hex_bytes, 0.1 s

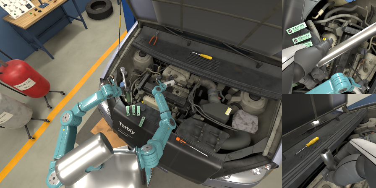R 200 991 706, 15 34 93, 99 -4 -15, 0, tips 10 46 123, 17 51 125, 6 44 69. L -105 810 497, 85 18 49, 20 -98 1, 0, tips 64 -96 79, 22 -36 64, 5 -37 54. Base. Camera 2006, -6 88 48, 100 7 0

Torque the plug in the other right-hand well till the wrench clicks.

81882083380A7D1816FFC8008008008008008008008017F3800800800800800800FFF800800800800800800800800800800800800
